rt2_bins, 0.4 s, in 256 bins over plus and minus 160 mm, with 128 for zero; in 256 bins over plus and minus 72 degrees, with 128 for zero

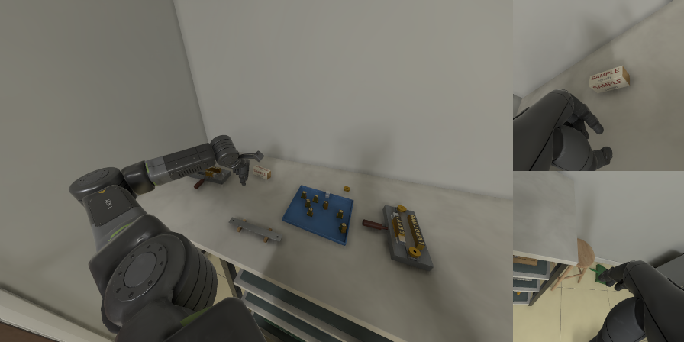R 319 -388 241, 0 0 -100, 100 0 0, 96, tips 15 -12 123, 21 106 124, 4 106 125, -13 107 122, -28 104 102. L 335 575 75, 1 1 -100, -72 -69 -1, 9, tips 15 -29 124, 15 -64 125, 6 -43 74, -10 -40 66, -22 -39 59. Base. Head 56 32. Camera 81 74 503, 44 70 -57, 82 -57 -7

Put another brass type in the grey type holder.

0 128 128 128 128 128 128 0 128 128 128 128 128 128 128 128 128 128 128 128 128 128 128 161 49 128 128 128 135 231 128 128 128 128 128 128 128 128 128 128 128 128 128 128 128 128 128 128 128 128
